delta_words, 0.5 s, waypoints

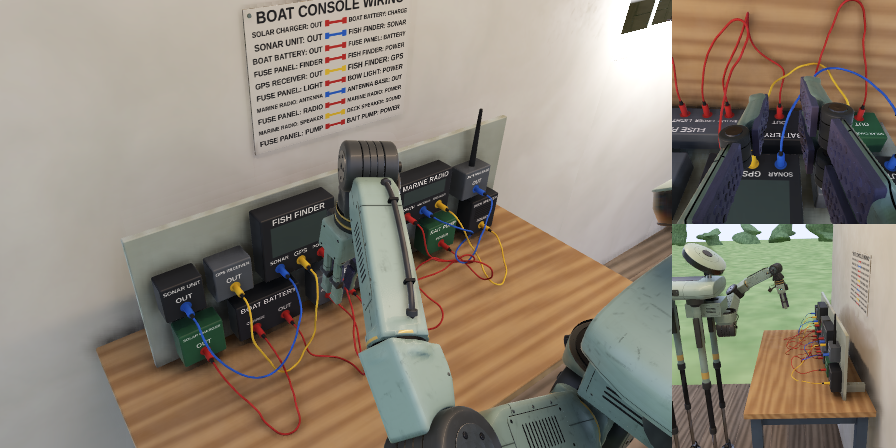R 12 567 660, -13 98 18, -81 0 -59, 23. Base. Camera 853, 0 56 83, 100 -1 0

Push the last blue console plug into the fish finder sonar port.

done
